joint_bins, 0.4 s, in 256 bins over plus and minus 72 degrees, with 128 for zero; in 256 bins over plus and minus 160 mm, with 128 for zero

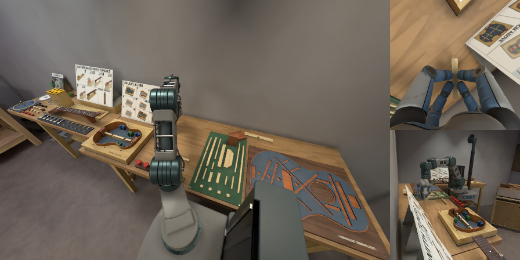R joints 50 18 30 78 -10 63 26, 377 -566 129, 13 -12 -98, 8 -99 13, 18, tips 0 -18 156, 18 0 156, 0 19 156, -17 0 156. Torso joints 576. Base. Head -69 43. Camera -31 85 694, 26 -68 -68, -94 -35 0

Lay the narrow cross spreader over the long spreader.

119 126 119 143 123 120 123 4 128 128 128 128 128 128 128 128 128 128 128 128 128 128 128 128 128 128
